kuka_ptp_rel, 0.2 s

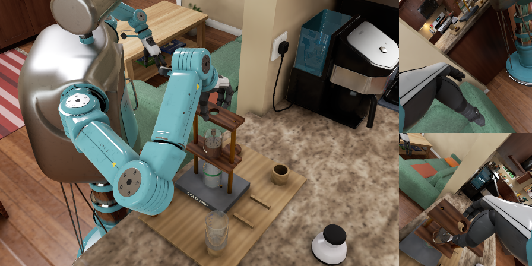R joints 93 63 -51 124 99 -86 19, 384 -207 326, 0 0 -100, 70 72 0, 50, tips 15 13 124, 21 78 125, 4 79 125. L joints 77 119 -108 107 135 -48 -93, 200 509 34, 0 0 -100, -64 77 0, 96, tips 15 12 123, 21 -106 124, 4 -106 125. Torso joints 372. Base. Camera 277 -989 938, 6 75 -66, 100 -9 -1

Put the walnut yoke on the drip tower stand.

R: PTP_REL {A1 -0.55, A2 0.30, A3 -0.11, A4 0.39, A5 -0.34, A6 0.48, A7 -0.07}
R: GRIP(35.3)
